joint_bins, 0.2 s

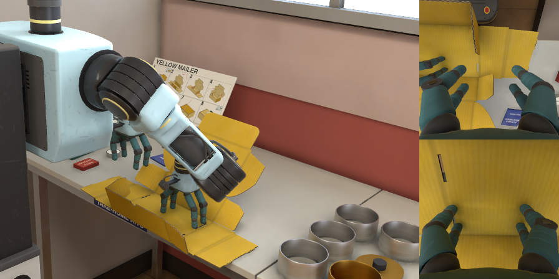R joints 39 22 -68 89 44 -87 -31, 416 -62 795, 0 0 -100, 0 100 0, 103, tips 19 -60 131, 19 59 131, -19 59 131, -19 -58 132. L joints 41 40 -58 113 56 -99 -31, 403 144 901, 0 0 -100, 0 100 0, 75, tips 19 45 131, 19 -46 131, -19 -46 131, -19 46 131. Torso joints 759. Base. Camera -592 -978 1520, 72 60 -35, 65 -76 6

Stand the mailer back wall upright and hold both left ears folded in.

128 128 128 128 128 128 128 202 128 128 128 128 128 128 128 128 128 128 128 128 127 126 124 112 124 139 114 120 128 124 128 128 132 128 128 132 128 128 125 128 128 128 128 128
